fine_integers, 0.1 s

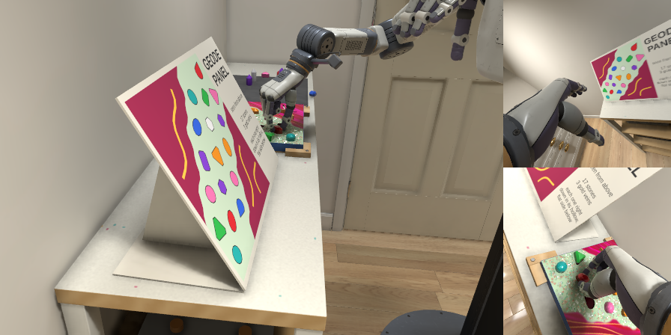R 411 -385 890, 2 1 -100, 99 12 2, 7, tips 16 31 125, 16 61 126, 6 45 63, -10 43 56, -22 42 51. L 381 22 1162, 35 0 -94, -94 -2 -35, 96, tips 15 12 123, 21 -106 124, 4 -106 125, -13 -107 122, -28 -104 102. Base. Camera 832 470 1257, -34 -82 -45, -93 37 2
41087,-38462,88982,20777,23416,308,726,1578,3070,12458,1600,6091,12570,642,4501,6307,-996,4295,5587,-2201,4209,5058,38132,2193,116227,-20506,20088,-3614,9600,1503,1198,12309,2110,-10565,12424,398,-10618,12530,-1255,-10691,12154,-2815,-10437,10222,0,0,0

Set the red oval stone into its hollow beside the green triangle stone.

41087,-38462,89082,20778,23418,308,1168,1578,2670,12458,1600,6491,12570,639,4508,6306,-1008,4318,5580,-2167,4210,5048,38143,2167,116213,-20505,20088,-3614,9600,1502,1196,12309,2112,-10564,12424,399,-10618,12530,-1257,-10691,12154,-2817,-10436,10223,1,-2,-5
